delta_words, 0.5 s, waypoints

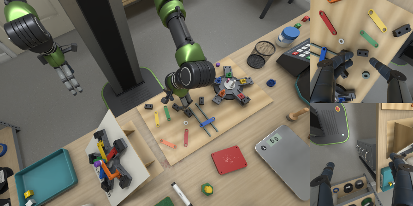R -363 534 362, 15 96 -25, 47 -29 -83, 126, tips 0 -75 146, 12 74 147, -12 74 147. L 40 624 293, 4 100 -8, -74 9 66, 38, tips 0 28 146, 12 -27 147, -12 -27 147. Base. Camera 697, -7 90 42, 100 8 0

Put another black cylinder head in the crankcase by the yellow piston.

R near 1i500500500m500500500 L left 2 down 40 near 1 tipaway 4 ccw 1 tipleft 1 open 1t500500500i500499500m500500500 B500500500
